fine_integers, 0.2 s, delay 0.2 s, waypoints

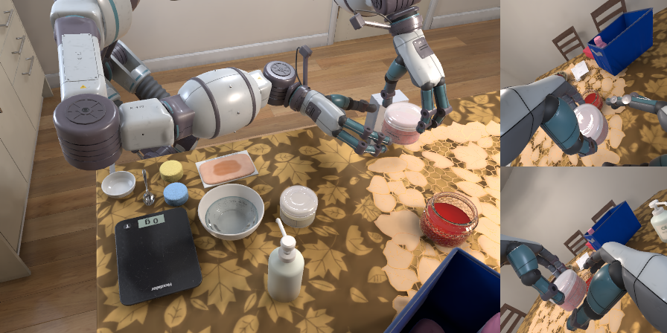R 904 -149 193, 85 46 -26, 49 -87 2, 108, tips 21 -6 153, 30 122 155, 6 122 154. L 956 -124 231, 0 1 -100, -89 45 0, 81, tips 22 -9 153, 30 -110 155, 5 -110 155. Camera 1009 -897 768, -36 61 -71, 87 49 -1
90433,-14906,19300,-22097,-5894,-17017,10819,2142,-649,15321,2970,12234,15480,581,12188,15445,95624,-12436,23130,-16377,26710,121,8089,2162,-857,15341,2982,-10988,15490,502,-10984,15479

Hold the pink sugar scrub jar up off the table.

94623,-13191,19456,-22121,-5933,-16964,9828,2142,-149,15321,2970,11833,15480,581,11688,15445,95609,-12455,23230,-16427,26719,93,6628,2361,-4451,14837,2893,-8673,15283,600,-9540,15260
